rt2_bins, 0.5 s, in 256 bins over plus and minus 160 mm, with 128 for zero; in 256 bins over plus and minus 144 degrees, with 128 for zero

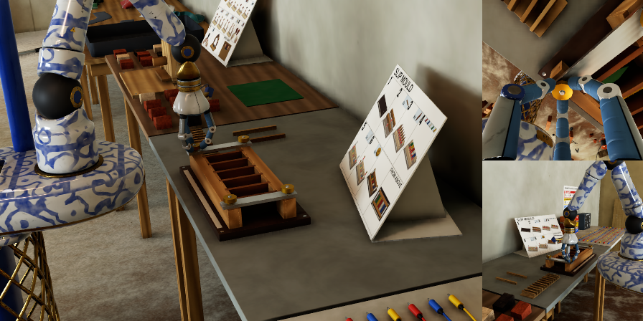R 365 144 946, 0 0 -100, 39 -92 0, 23, tips 0 -19 146, 18 7 146, -17 10 146. Base. Camera 257 -1726 1638, 11 92 -37, 99 -15 -7

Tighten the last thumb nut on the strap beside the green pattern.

0 128 128 128 128 128 121 242 128 128 128 127 129 128 128 127 128 128 128 128
